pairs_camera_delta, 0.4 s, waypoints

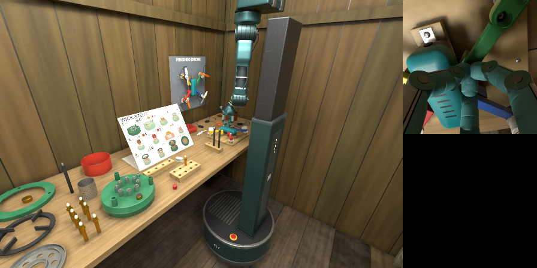R 207 -68 1408, -2 91 40, 100 -2 9, 0, tips 0 -6 153, 7 4 152, -6 4 153. Base. Camera 1352, 1 -92 -40

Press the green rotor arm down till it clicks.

position x=-3 y=-14 z=-5 rotation rx=-0.2 ry=-0.2 rz=-0.4 grip=+8 thumb thumb_x=+0 thumb_y=-10 thumb_z=+0 index index_x=+7 index_y=+4 index_z=-1 middle middle_x=-7 middle_y=+4 middle_z=+0 | base forward=+0 left=+0 turn_left=+0.0
